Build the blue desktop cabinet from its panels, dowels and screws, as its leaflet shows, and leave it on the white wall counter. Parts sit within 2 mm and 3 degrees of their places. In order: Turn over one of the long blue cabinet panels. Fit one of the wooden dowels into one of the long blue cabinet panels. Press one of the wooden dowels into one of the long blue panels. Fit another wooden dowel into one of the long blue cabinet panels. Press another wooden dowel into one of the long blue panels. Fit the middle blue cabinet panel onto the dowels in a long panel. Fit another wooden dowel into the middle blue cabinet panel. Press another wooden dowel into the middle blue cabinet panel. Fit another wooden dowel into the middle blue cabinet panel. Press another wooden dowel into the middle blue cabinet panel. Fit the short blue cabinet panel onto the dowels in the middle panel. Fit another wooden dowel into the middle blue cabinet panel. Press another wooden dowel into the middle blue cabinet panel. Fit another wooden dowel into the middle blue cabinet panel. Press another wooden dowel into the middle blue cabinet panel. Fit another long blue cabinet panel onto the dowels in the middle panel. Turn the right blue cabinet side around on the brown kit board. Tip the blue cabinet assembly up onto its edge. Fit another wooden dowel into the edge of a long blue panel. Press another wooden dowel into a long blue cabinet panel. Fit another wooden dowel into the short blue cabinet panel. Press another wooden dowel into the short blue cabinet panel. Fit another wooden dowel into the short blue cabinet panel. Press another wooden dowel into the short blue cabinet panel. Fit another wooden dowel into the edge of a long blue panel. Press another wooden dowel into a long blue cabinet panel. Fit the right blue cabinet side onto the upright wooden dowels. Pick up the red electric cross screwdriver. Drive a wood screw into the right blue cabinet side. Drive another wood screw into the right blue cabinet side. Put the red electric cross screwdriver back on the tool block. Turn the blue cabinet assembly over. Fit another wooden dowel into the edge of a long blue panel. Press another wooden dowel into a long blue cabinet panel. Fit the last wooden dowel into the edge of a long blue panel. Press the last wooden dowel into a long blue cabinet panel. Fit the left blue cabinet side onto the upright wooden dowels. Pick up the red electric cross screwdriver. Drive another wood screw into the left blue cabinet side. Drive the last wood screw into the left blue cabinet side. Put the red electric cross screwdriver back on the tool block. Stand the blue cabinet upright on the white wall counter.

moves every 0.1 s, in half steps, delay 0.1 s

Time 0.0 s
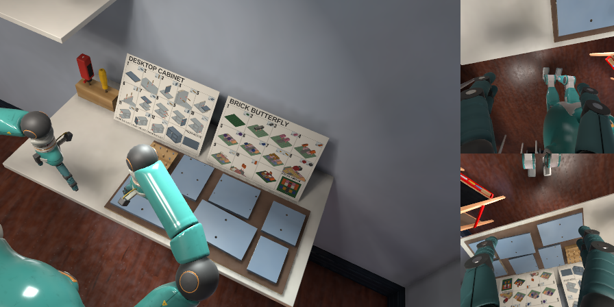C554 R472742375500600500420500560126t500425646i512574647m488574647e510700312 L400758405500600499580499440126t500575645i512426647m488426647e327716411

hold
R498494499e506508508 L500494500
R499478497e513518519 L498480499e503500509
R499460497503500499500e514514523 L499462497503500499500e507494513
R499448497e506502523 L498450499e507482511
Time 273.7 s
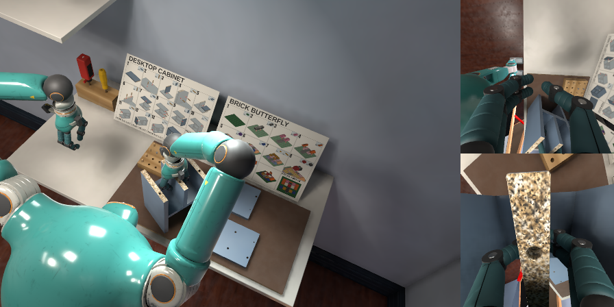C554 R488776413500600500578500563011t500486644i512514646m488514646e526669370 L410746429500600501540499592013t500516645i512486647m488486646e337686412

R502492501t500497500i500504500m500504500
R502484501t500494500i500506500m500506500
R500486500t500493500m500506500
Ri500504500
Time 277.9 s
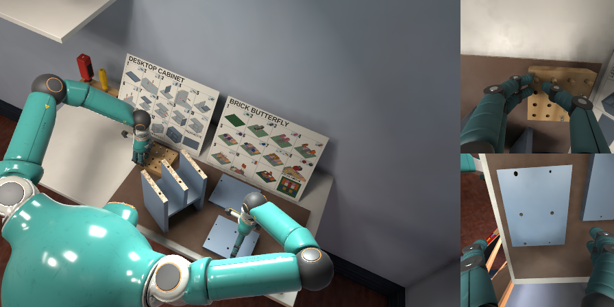C554 R550797380500600499539501592126t500413638i512586639m488586639e575700320 L455807458500600500540500592013t500516645i512486647m488486646e395705444

L500506500
hold
hold
Lt500496500i500504500m500504500
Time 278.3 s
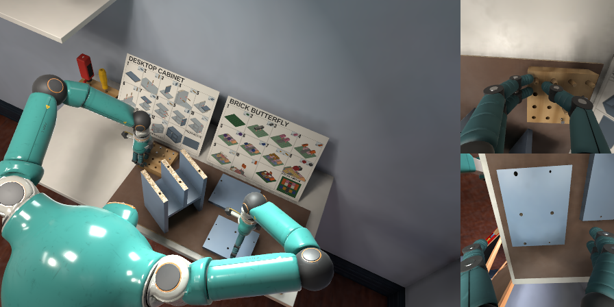C554 R550797380500600499539501592126t500413638i512586639m488586639e575700320 L455808458500600500540500592013t500516645i512486647m488486646e395706444

Li500505500m500505500
Lt500495500i500505500m500505500
Lt500495500i500505500m500505500
Lt500496500i500505500m500505500
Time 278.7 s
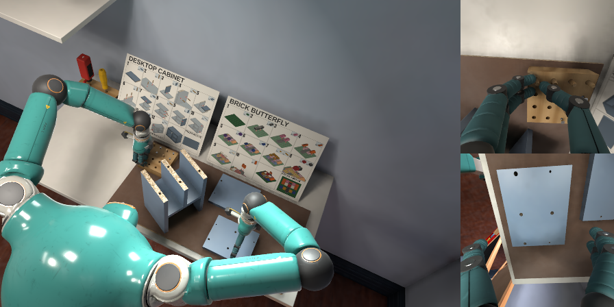C554 R550797380500600499539501592126t500413638i512586639m488586639e575700320 L455808458500600500540500592004t500511645i512490647m488491647e395706444

Lt500499500i500501500m500502500
Lt500498499i500504498m500501499
Lt500494497i500506497m500503498
hold
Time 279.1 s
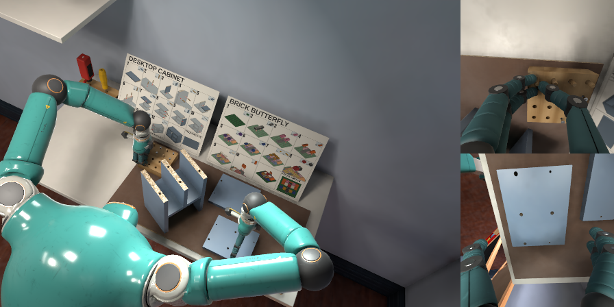C554 R550797380500600499539501592126t500413638i512586639m488586639e575700320 L455808458500600500540500592000t500510646i512491647m488494646e395706444

Li500507498m500503499
Li500507497
hold
hold
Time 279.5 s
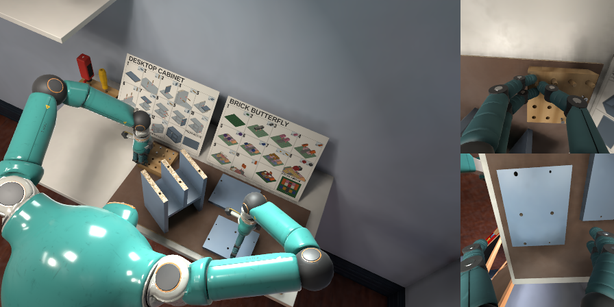C554 R550797380500600499539501592126t500413638i512586639m488586639e575700320 L455808458500600500540500592000t500508645i512491647m488497645e395706444

L500498500
L500494500
L500488500
L500478500
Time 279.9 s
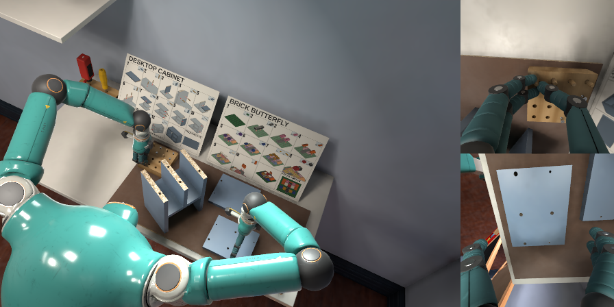C554 R550797380500600499539501592126t500413638i512586639m488586639e575700320 L455807458500600500540500592000t500508645i512491647m488497645e395706444

L500464500
L500456500500502500500
L500470500
hold
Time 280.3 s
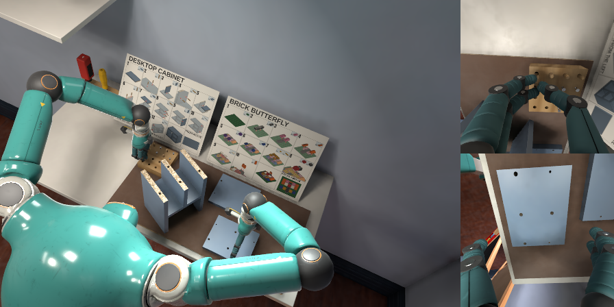C554 R550796380500600499539501592126t500413638i512586639m488586639e575700320 L455799458500600500541500591000t500508645i512491647m488497645e393702443

L500500500
hold
L500496500
L506474495500496500500
L513446492498492499500
